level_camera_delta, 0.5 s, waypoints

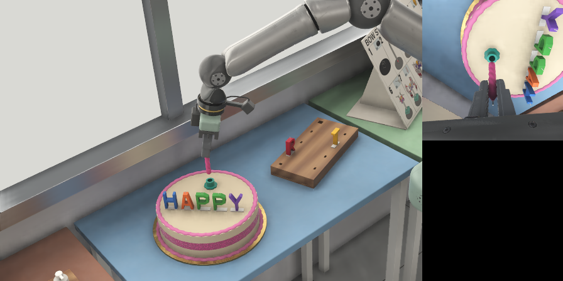R -106 912 1296, -21 98 1, -3 0 -100, 11. Camera 1882, -6 56 82, 99 10 0

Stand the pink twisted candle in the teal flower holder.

R500506500500500500498
